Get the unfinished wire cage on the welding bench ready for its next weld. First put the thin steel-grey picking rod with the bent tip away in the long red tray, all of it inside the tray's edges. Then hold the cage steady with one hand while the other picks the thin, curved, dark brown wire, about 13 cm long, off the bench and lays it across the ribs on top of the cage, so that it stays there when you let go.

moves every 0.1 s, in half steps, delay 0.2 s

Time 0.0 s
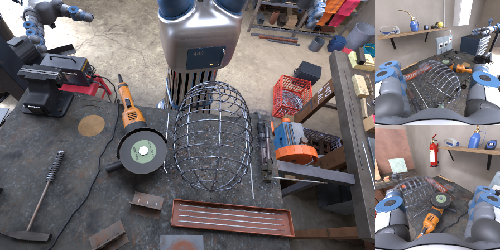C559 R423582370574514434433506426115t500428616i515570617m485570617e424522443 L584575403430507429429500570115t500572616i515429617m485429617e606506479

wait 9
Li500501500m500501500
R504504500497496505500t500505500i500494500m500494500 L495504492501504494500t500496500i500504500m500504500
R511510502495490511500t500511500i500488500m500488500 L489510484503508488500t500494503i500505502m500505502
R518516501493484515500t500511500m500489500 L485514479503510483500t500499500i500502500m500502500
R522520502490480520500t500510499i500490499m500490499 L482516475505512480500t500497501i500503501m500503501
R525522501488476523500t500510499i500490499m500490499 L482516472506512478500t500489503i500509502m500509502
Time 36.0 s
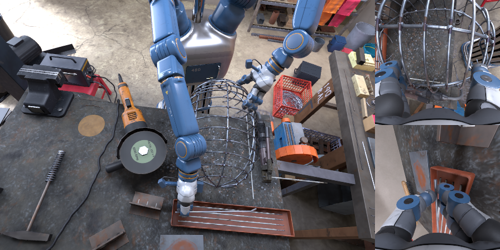C559 R508670274497574433509567574001t500486617i515508620m485511621e490609383 L560635368451585481497520598115t500570616i515431617m485432617e594541439

Rt500498500i500503498m500502497
Rt500498499i500504497m499504498
Rt500495499i500510498m499506497
Rt500495499i500511499m500507498
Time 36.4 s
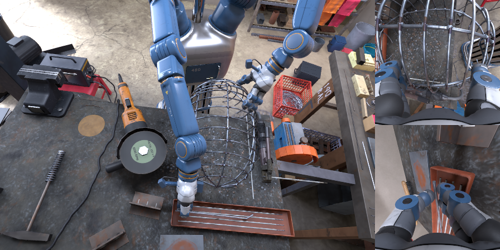C559 R508670274497574433509567574004t500484617i515508618m485513619e490609383 L560635368451585481497520598115t500570616i515431617m485432617e594541439

Rt500497500i500508500m500504499
Rt500499500
Rt500501500
hold
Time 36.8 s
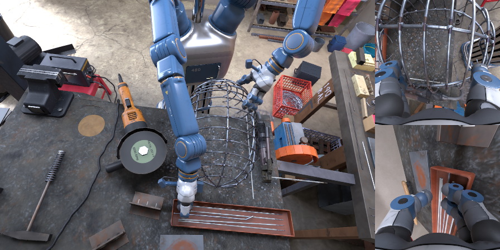C559 R508670274497574433509567574015t500480616i515517617m485518617e490608383 L560635368451585481497520598115t500570616i515431617m485432617e594541439

hold
R500498500
hold
R499496502
R499492502
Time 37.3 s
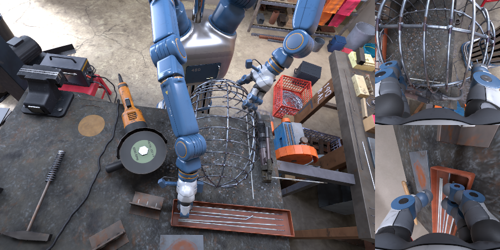C559 R508670274497574433509567574014t500481616i515517617m485518617e490609383 L560635368451585481497520598115t500570616i515431617m485432617e594541439

R495478501
R491464504
R487452506
R485444510500502500500
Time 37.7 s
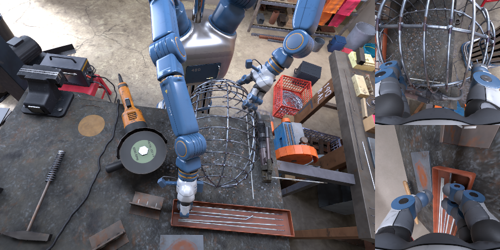C559 R507666274497574433509567574014t500481616i515518617m485518617e488603382 L560635368451585481497520598115t500570616i515431617m485432617e594541439

R481436512500504500500
R477430519501504498500
R472424527501506498500
R464422537501508498500
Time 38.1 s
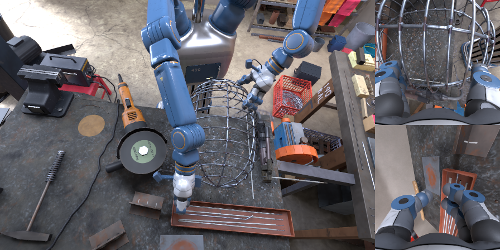C559 R503652277496574433511567574014t500481616i515518617m485518617e483588384 L560635368451585481497520598115t500570616i515431617m485432617e594541439

R457430551504508493500e448410532
R448442562508506491500
R443456566510504487500
R445464565510504487500
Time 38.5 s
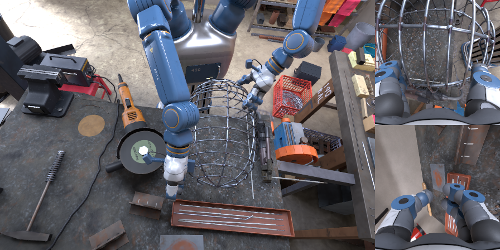C559 R495638285495576435517565574014t500481616i515518617m485518617e472568391 L561635368451585481497520598115t500570616i515431617m485432617e594541439

R454470556509502489500
R462476547506502490500
R471482536505502491500
R477488526506500494500
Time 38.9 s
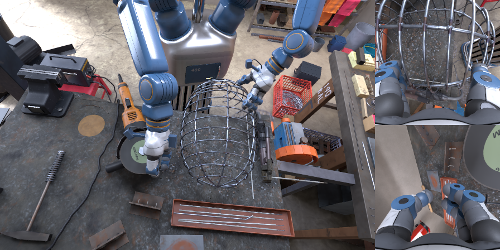C559 R484631299501579439524559577014t500481616i515518617m485518617e460556400 L560634368451585481497520598115t500570616i515431617m485432617e594541439

R489494514
hold
hold
hold
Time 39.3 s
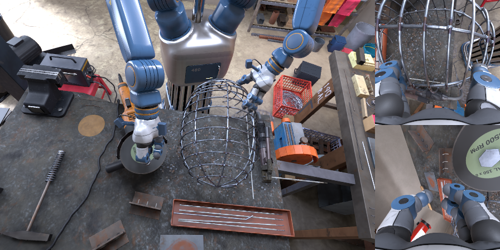C559 R480628303503581441527556579014t500481616i515518617m485518617e457554403 L560634368451585481497520598115t500570616i515431617m485432617e594541439

Rt500497501i500503501m500503501
Rt500485505i500515505m500515505
Rt500467506i500531505m500532505
Rt500457501i500545501m500546500
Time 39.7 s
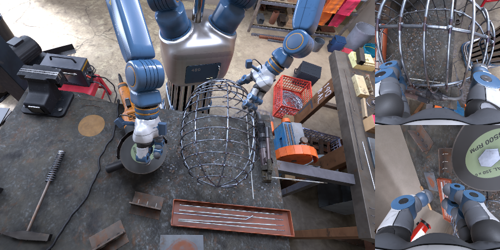C559 R480629303503581442527556579020t500478617i515520618m485521618e457554403 L560634368451585481497520598115t500570616i515431617m485432617e594541439

Rt500461496i500541497m500537498
Rt500474494i500529494m500529494
Rt500485495i500516495
Rt500492497m500509497
